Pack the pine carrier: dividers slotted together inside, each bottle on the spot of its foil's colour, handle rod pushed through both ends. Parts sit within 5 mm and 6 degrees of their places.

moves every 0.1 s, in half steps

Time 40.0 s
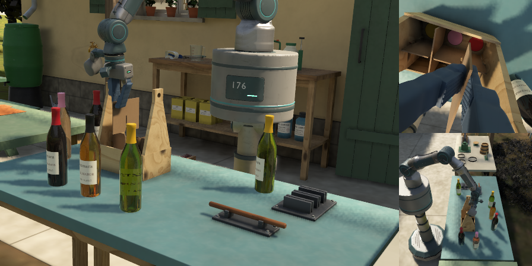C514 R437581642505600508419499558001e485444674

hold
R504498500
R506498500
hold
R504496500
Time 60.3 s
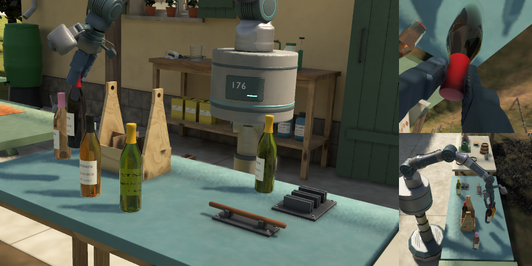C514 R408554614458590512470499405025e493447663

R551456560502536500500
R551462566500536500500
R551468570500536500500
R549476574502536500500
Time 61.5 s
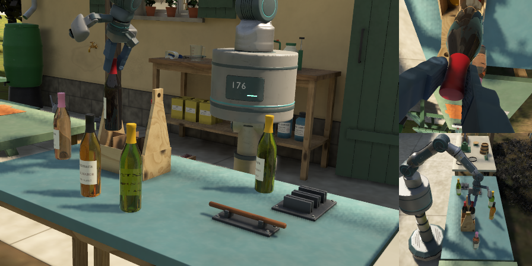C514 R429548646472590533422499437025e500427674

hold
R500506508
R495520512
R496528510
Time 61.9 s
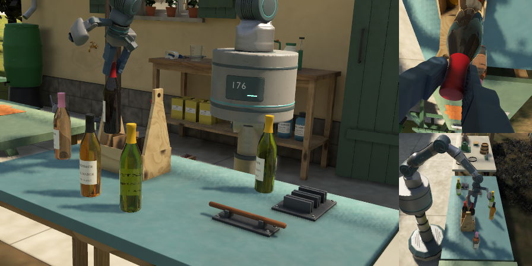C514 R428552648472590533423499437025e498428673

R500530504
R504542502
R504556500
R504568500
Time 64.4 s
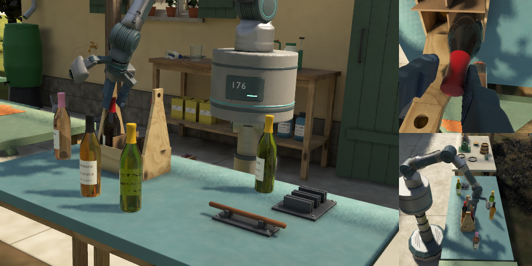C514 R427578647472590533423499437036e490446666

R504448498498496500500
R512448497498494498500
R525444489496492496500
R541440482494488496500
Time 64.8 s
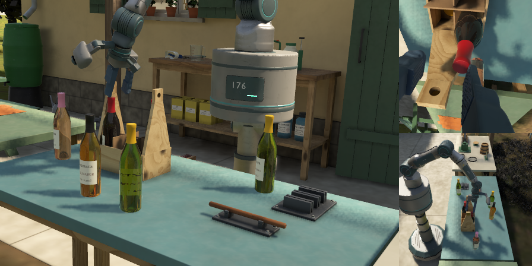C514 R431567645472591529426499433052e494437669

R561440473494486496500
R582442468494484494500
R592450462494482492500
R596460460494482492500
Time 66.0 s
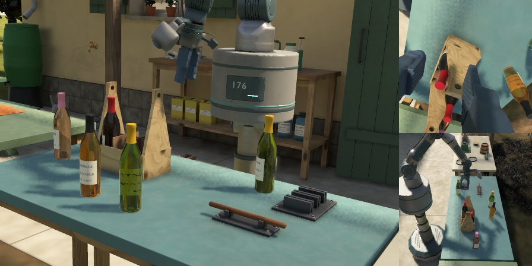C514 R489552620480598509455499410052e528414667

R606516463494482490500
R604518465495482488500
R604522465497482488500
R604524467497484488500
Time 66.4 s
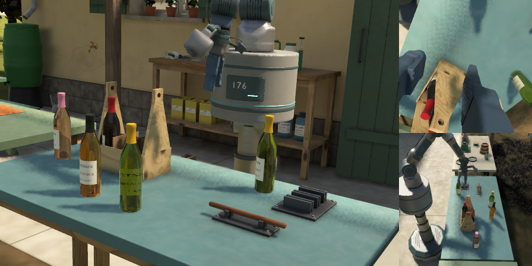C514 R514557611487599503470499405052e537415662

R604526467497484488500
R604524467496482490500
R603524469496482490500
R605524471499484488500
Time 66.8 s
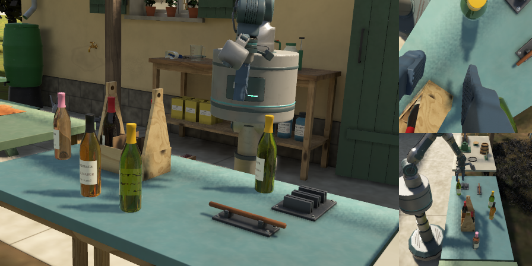C514 R537563604494600500482499402052e547418657

R603522469499484488500
R599522470498486490500
R579516477498492494500
R555510486
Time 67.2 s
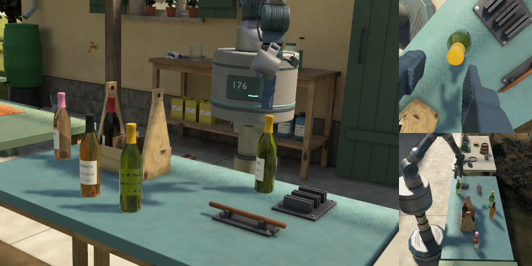C514 R556567598499600500490500400052e557423652

R526502493
hold
R500498502
hold
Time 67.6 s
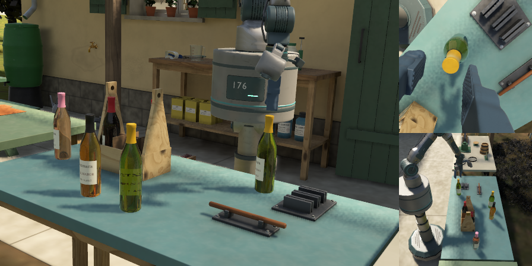C514 R558567597499600500490500401052e559423651

hold
hold
R496498504
R494498504
hold
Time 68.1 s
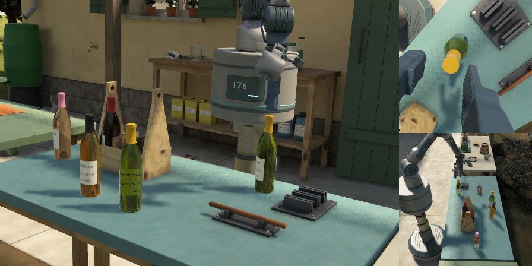C514 R558567597499600500490500400052e558423651

hold
R498498502
hold
R498506504
R500524506
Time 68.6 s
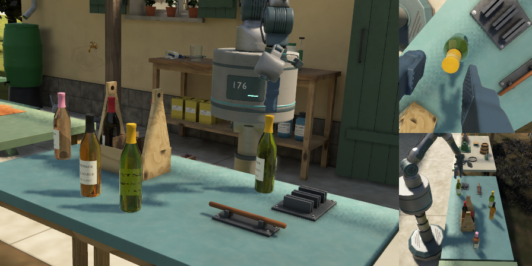C514 R557569597499600500490500401052e558424650

R500546508
R500558508
R498556510
R499540512
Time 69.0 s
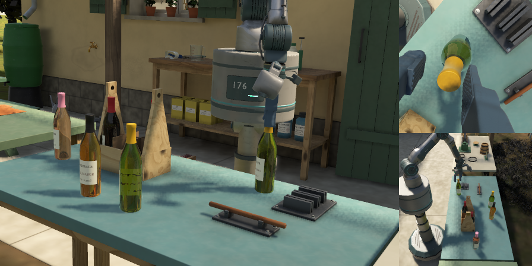C514 R557581599499600500490500401052e558431645

R499520512
R500504508
hold
hold
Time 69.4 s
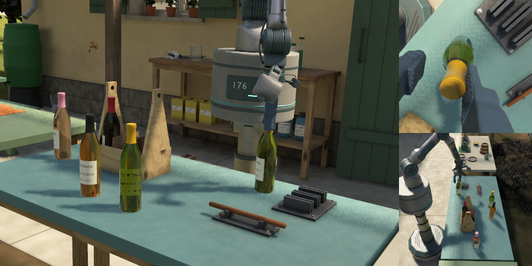C514 R557583600499600500490500400052e558433644

R498498502500500498460
R500498502500500498460
R500498504500500500460
hold
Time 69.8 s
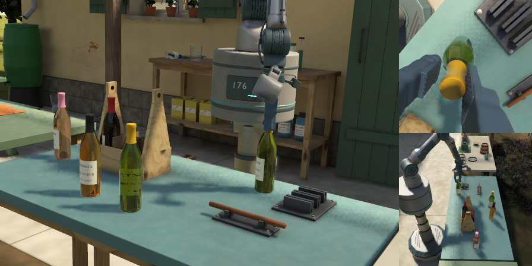C514 R558583600500600500490500401025e558433644

R498496502498500500467
R498496502
hold
hold
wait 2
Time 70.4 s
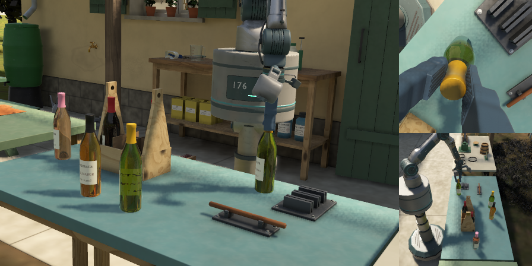C514 R557583600500600500490500401025e558433644

hold
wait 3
R500476502500500500500
R498456502
R490442508
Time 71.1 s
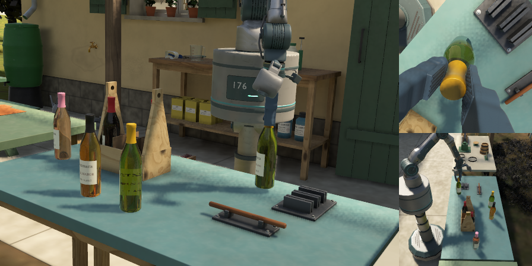C514 R557578600500600500490500401025e558430646

R479436517
R457434530
R434438543
R419446557
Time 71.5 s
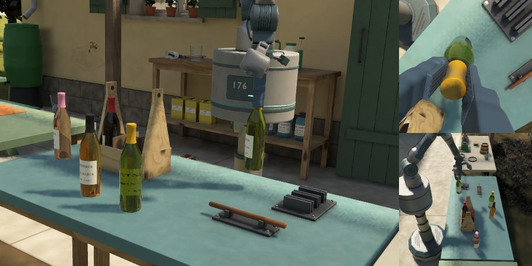C514 R546565607500600499490499401025e553420654

R417454562
R417460564
R417464566
R417468568
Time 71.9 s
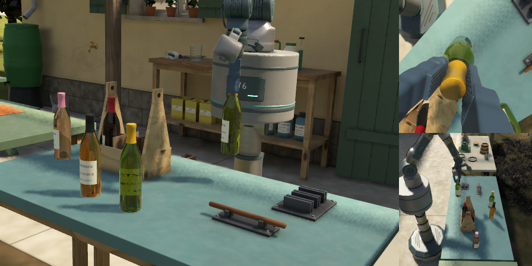C514 R528558621500600499490499401025e542411665

R419470571
R419472571
R419474571
R417474568
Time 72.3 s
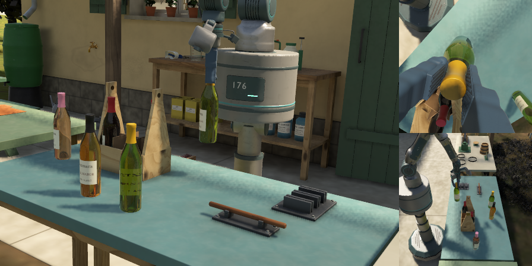C514 R511553636500600499490499401025e533406676

R417476568
R415476566
R413478564
R409480558
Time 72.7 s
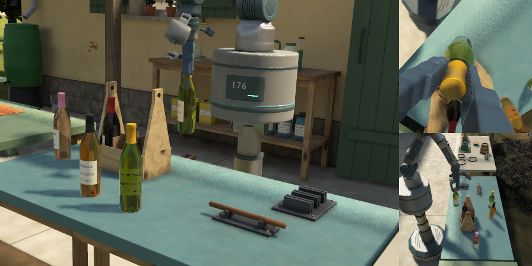C514 R492549650500600500490500401025e525403686

R406484550
R402486542
R398488534
R395490521
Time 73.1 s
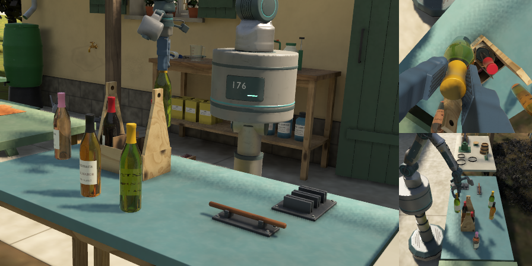C514 R470547658500600500490500401025e515405692

R391494511
R392496499
R398498492
R418498488
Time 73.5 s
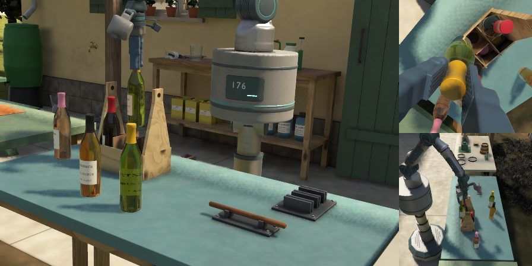C514 R447548658501600500490500401025e503412692

R444498490
R474496495
hold
hold
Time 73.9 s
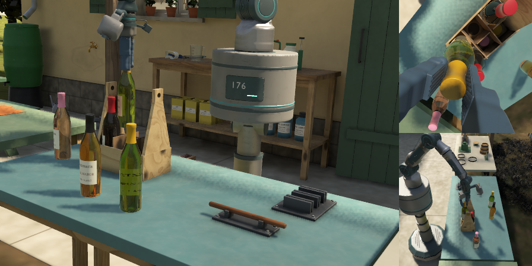C514 R442549657500600500490500401025e499415692

hold
hold
hold
R504494500
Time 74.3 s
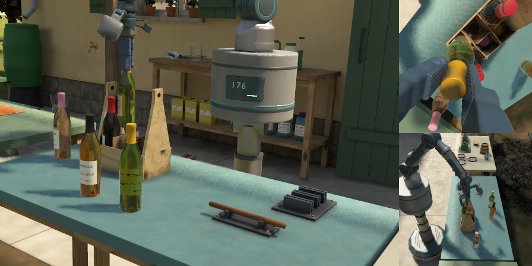C514 R442549657500600500490500401025e499415692

R506494500
hold
hold
hold
R500506504
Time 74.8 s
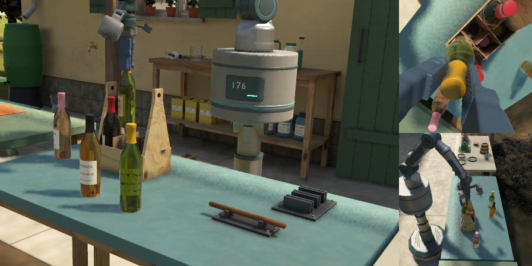C514 R442549657500600500490500401025e499415692

R496522506
R498528506
R500530504
R504542502
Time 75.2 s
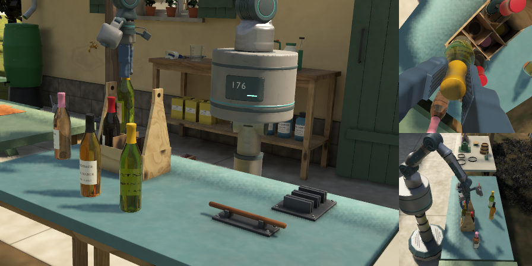C514 R441556657500600500490500401025e495419690

R504558502
R504566502
R502568502
R504560502
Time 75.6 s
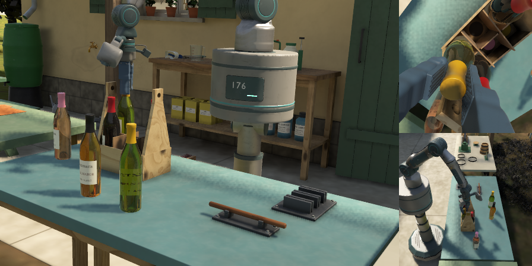C514 R441571657499600500490500401025e489428686

R504550500
R502532500
R504516502
R502502502
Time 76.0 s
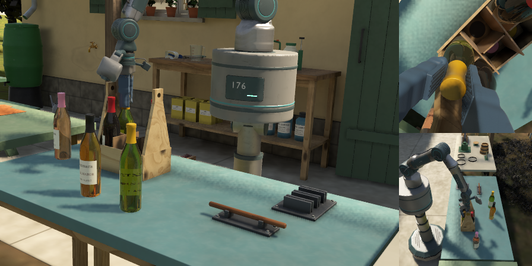C514 R441581657500600500490500401025e485435683

hold
hold
R504498502500500500511
hold
hold
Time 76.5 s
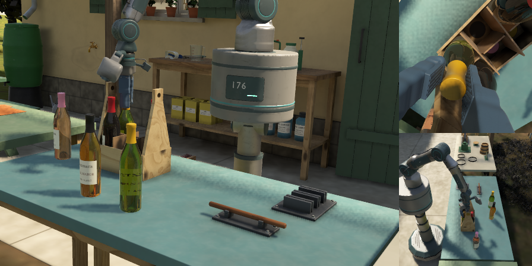C514 R441581657499600500490500401035e485435683

hold
R502498502
hold
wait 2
R502478498
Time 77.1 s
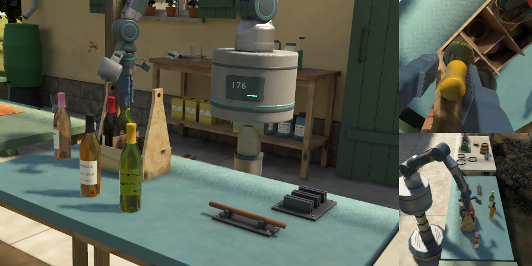C514 R441581657500600500490500401036e485435683

R502458496500498500500
R502446492500492502500
R505444486500484506500
R505440466500476508500
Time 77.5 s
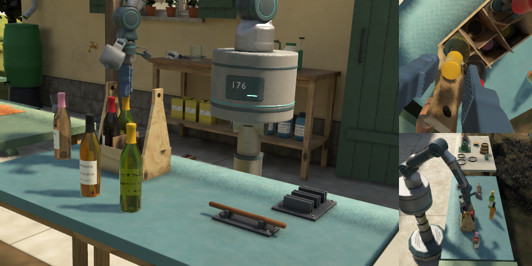C514 R441569654497600499498499400036e489428685

R506440444500470508516
R507448424500468510500
R506460412500466510500
R500474406498464510500
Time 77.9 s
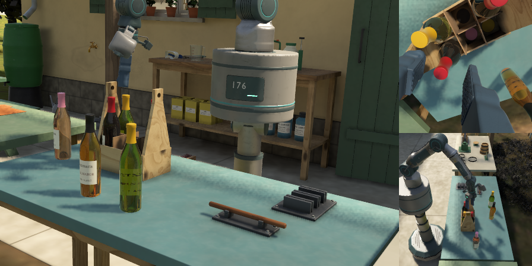C514 R442560639491600498520500402052e497424680

R494488406496464510500
R488500405496466510500
R482508405494466510500
R480514405494466510500
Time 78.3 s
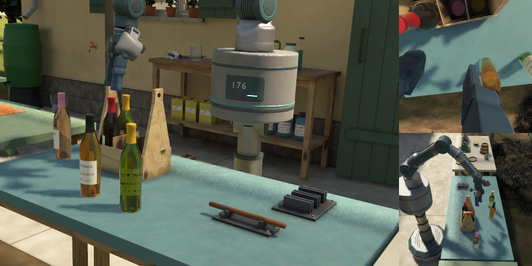C514 R438561616484598492548500412052e499430671

R482516405494466510500
R486514403492464510500
R488514403490464510500
R490514405490466508500
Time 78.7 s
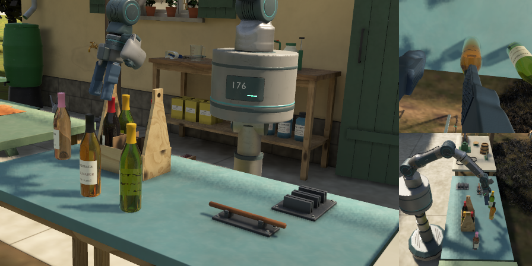C514 R435564594482597482570500428052e498441662

R492514410492468508500
R493508426492474506500
R498504448494482504500
R501500478496490502500
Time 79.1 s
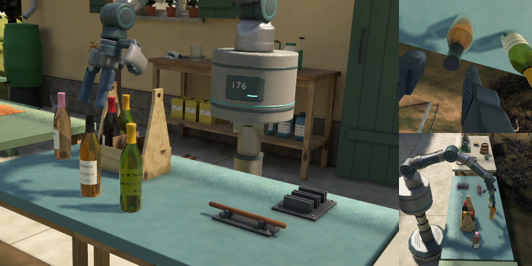C514 R433567580482595475581500441052e497451656

R502498496
hold
hold
R498520500
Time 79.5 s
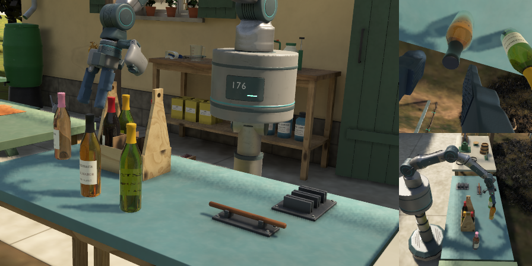C514 R433567580482595475581500442052e497452656

R494544496
R488560495
R486560495
R490544500
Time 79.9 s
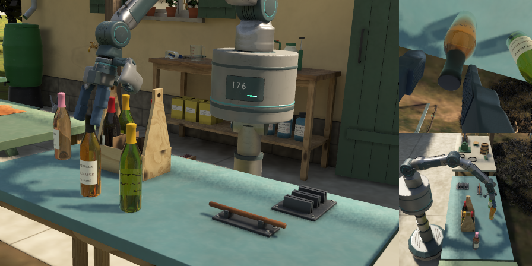C514 R430580578483595475581500442052e494463654

R492524502
R496506504
hold
hold
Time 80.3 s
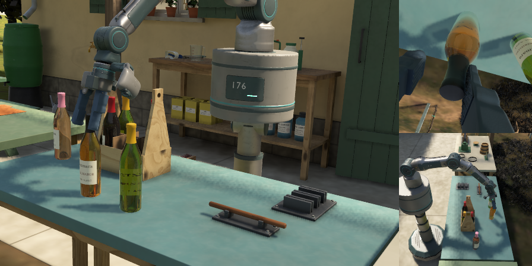C514 R429582579482595475581500442052e493466654

R504498500500500502460
R504498500500500502460
R504496502500500500460
R502496502
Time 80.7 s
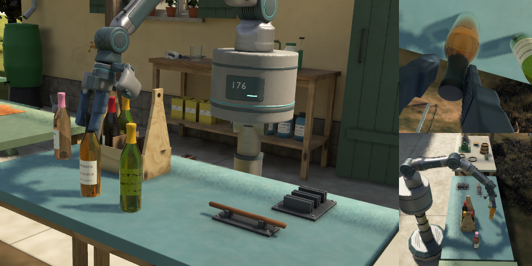C514 R429583579482595475581500442025e493466654

R502496502500500500464
hold
hold
hold
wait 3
